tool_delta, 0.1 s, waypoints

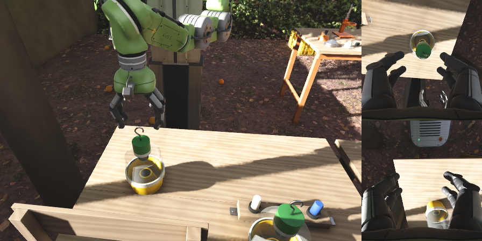R -165 447 721, 0 100 0, 100 0 -10, 91, tips 18 -54 147, 18 53 147, -18 54 147, -18 -54 147. L -108 347 464, -1 100 -2, -100 -1 3, 73, tips 18 45 147, 18 -44 147, -18 -44 147, -18 44 146. Base. Camera 1447, 0 60 80, 100 1 0

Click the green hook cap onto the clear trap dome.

R500501499500500500501t500500500i500500500m500500500r500500500 L463377503501499501518t500509500i500490500m500490500r500510500 B499500500
